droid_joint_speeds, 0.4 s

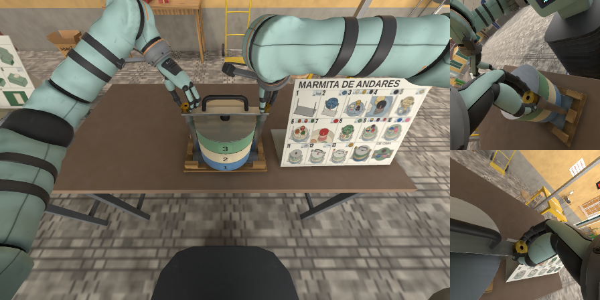R joints 111 53 -78 110 117 -126 155, 527 -114 234, 0 0 -100, 84 -54 0, 24, tips 13 21 105, 18 58 105, 3 56 105. L joints 84 44 -37 78 154 -126 -16, 527 112 234, 0 0 -100, 44 90 0, 24, tips 12 -21 104, 18 -58 105, 3 -57 104. Torso joints 181. Base. Head 0 43. Camera 182 0 507, 57 0 -82, 0 -100 0

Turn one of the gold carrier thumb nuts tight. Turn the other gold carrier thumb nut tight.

[-0.73, 0.25, 0.87, 0.26, -0.66, 0.64, -1.91, 0.60, 0.000, -0.012, 0.000, 0.003, 0.010, 0.001, 0.000, 0.008, 0.001, -0.30, 0.35, 0.19, 0.89, -1.25, 1.06, 1.37, 0.61, 0.001, 0.011, 0.000, 0.002, -0.015, 0.000, 0.000, -0.012, 0.000, -0.008, 0.000, 0.000, 0.000, 0.00, 0.00]
